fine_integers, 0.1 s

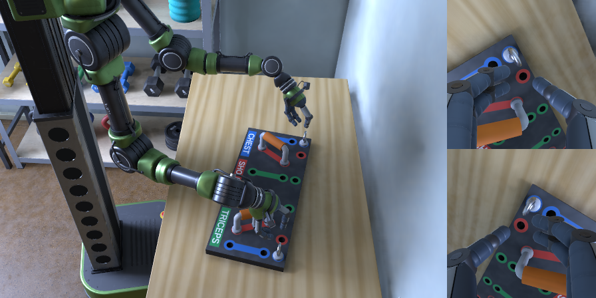R 505 -487 946, 32 -12 -94, -94 -18 -30, 28, tips 0 -23 145, 12 21 147, -12 22 147. L 703 -46 944, 29 -16 -95, 49 -82 29, 28, tips 0 23 145, 12 -23 147, -12 -22 147. Base. Camera 244 -1266 2122, 10 69 -72, 99 -15 -1
50461,-48696,94594,-22708,19314,-4889,2751,0,-2294,14506,1152,2143,14672,-1151,2191,14656,70312,-4609,94412,27730,8020,3413,2797,0,2284,14520,1152,-2255,14685,-1152,-2191,14689,0,0,0

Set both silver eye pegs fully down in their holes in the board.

51057,-50036,93325,-20160,21384,-4543,2848,0,-2339,14517,1152,2198,14686,-1152,2246,14670,71696,-4153,93088,26351,10938,2890,2778,0,2316,14527,1151,-2242,14691,-1151,-2180,14695,1,8,-3
